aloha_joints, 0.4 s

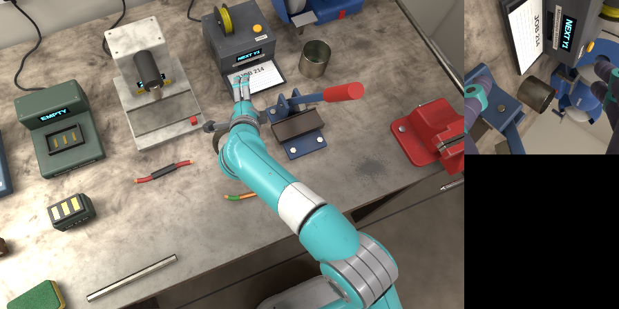R joints -17 32 77 -74 49 50, 651 45 113, 74 -39 -55, 61 3 79, 83, tips 0 -49 122, 10 48 123, -10 48 123. Torso joints 528. Camera 260 242 880, 34 -14 -93, -38 -92 0
[-0.302, 0.561, 1.343, -1.283, 0.864, 0.881, 0.78, 0.000, -0.049, 0.122, 0.010, 0.048, 0.123, -0.010, 0.048, 0.123, 0.528]

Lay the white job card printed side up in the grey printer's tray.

[-0.415, 0.435, 1.413, -1.252, 0.992, 0.790, 0.80, 0.000, -0.050, 0.122, 0.010, 0.049, 0.123, -0.010, 0.049, 0.123, 0.528]
